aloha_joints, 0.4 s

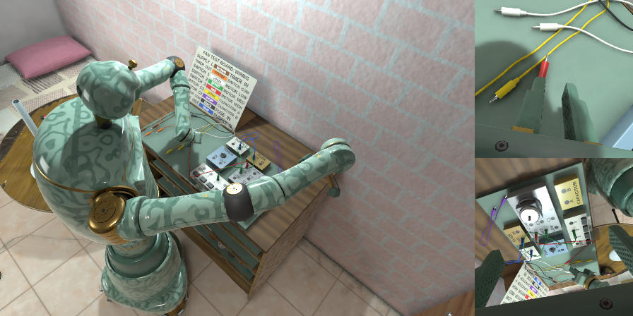R joints 113 17 -108 35 -90 124 39, 594 -182 1178, -18 34 -92, -89 -46 0, 110. L joints 90 45 -128 132 91 -125 31, 330 313 900, 22 57 -79, 93 -36 1, 20. Torso joints 369. Base. Camera 207 -653 1948, 22 60 -77, 96 -26 7
[1.571, 0.780, -2.237, 2.307, 1.586, -2.177, 0.546, 0.18, 1.966, 0.301, -1.893, 0.616, -1.579, 2.169, 0.679, 1.00, 0.369, 0.000, 0.000, 0.000]

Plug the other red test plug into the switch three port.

[1.444, 0.676, -2.317, 2.221, 1.545, -2.305, 0.712, 0.18, 1.966, 0.302, -1.892, 0.618, -1.579, 2.169, 0.680, 1.00, 0.369, 0.000, 0.000, 0.000]
